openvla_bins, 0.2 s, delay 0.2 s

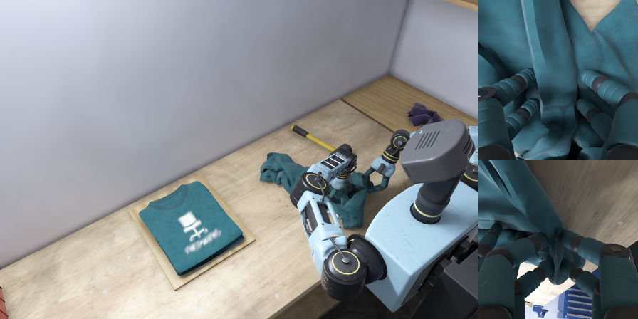R 507 112 1409, -34 82 45, 73 53 -42, 1, tips 18 -11 129, 19 6 128, -19 8 128, -19 -9 129. L 396 136 1460, 10 62 78, 89 -40 21, 43, tips 19 30 131, 19 -29 131, -19 -29 131, -19 30 131. Base. Camera 2049, -5 -71 -71

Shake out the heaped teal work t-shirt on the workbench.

128 128 128 128 128 128 0 128 128 128 128 128 128 128 128 128 128 128 128 128 128 128 128 128 128 53 128 126 128 128 129 128 128 130 128 128 127 128 128 128 128
